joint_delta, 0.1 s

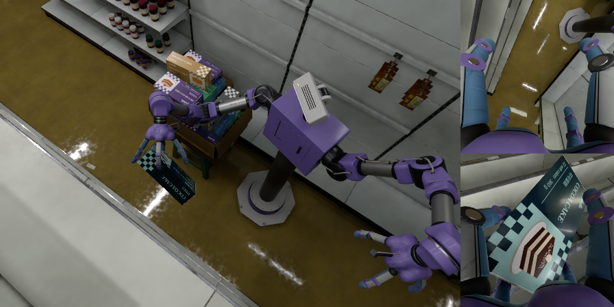R joints 51 34 98 -158 132 105, 669 -304 1297, 50 56 -66, 36 56 75, 131, tips 0 -78 179, 116 0 177, 0 73 179, -124 0 174. L joints 12 145 71 -110 160 -173, 340 566 1558, 0 0 -100, 0 -100 0, 195, tips 0 110 179, 110 0 179, 0 -110 179, -110 0 179. Camera 803 264 2510, -31 -29 -91, -76 65 5

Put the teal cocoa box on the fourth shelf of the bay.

R503427489514413562485t500530495i500500500m499457490r494500496 L501498500500500500500
